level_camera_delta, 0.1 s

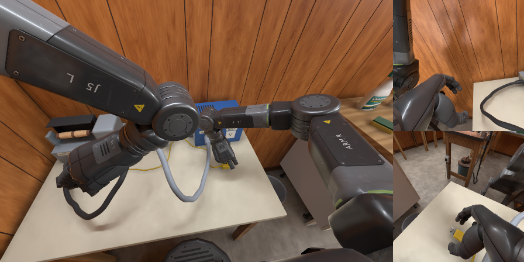R 149 558 383, 33 88 33, 29 24 -93, 52, tips 15 13 124, 24 80 125, 6 80 125, -10 40 66, -22 39 60. L -203 289 157, -40 91 9, 79 30 54, 50, tips 15 -14 124, 24 -79 125, 6 -80 125, -10 -40 66, -22 -39 60. Base. Head -9 46. Camera 1463, 0 72 69, 100 0 0

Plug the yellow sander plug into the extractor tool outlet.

R487511496497514498501t500500500i500500500m500500500r499501499l501500500 L500500500500500500501t500500500i500500500m501499499r500500500l500500500 B500500500
